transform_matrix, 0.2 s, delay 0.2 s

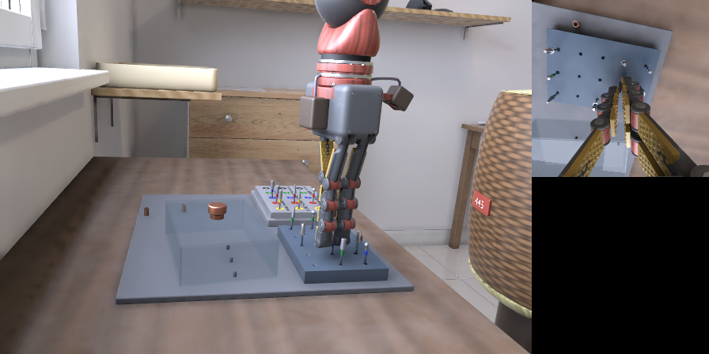R 475 201 58, 0 1 -100, -44 90 1, 4. Camera 546 726 251, 2 -97 -24, -100 -4 6
matrix: -0.900 -0.437 -0.001 0.475 -0.437 0.900 0.008 0.201 -0.003 0.008 -1.000 0.058; gripper: 0.004

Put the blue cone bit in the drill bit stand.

matrix: -0.900 -0.436 0.000 0.476 -0.436 0.900 0.008 0.200 -0.004 0.007 -1.000 0.074; gripper: 0.000
